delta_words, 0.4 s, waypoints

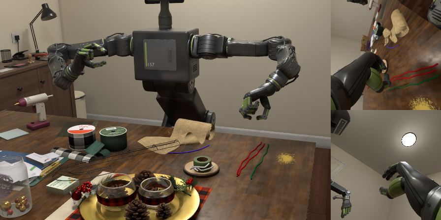R -258 255 1585, 93 0 -38, 0 -100 0, 29, tips 15 25 124, 24 69 125, 6 69 125, -10 40 66, -22 39 60. L 295 459 1338, -15 88 -44, 97 4 -24, 6, tips 18 -31 106, 18 -60 108, 6 -43 74, -10 -40 65, -21 -39 59. Camera 580, -1 29 96, 100 3 0

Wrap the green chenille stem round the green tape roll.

R right 0 close 1t500500500i500500500m500499500r500500499l500500500 L right 68 down 95 away 52 tipaway 1 cw 8 tipright 3 close 1t500499501i500499500m500500501r500500501l500500500
